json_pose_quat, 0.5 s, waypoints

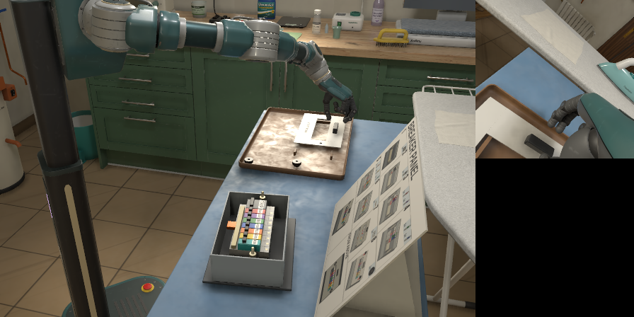R 734 -164 65, -1 0 -100, 73 -68 0, 36, tips 15 21 124, 23 73 126, 6 72 125, -10 40 66, -21 39 59. Base. Camera -200 -1265 695, 40 78 -48, 88 -47 -1
{"arm": {"position": [0.734, -0.164, 0.065], "rotation": [0.001, -0.917, -0.399, 0.004], "gripper": 0.036, "thumb": [0.015, 0.021, 0.124], "index": [0.023, 0.073, 0.126], "middle": [0.006, 0.072, 0.125], "ring": [-0.010, 0.040, 0.066], "little": [-0.021, 0.039, 0.059]}, "base": [0.000, 0.000, 0.000]}

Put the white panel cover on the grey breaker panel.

{"arm": {"position": [0.732, -0.163, 0.060], "rotation": [0.001, -0.917, -0.398, 0.002], "index": [0.023, 0.073, 0.125]}}
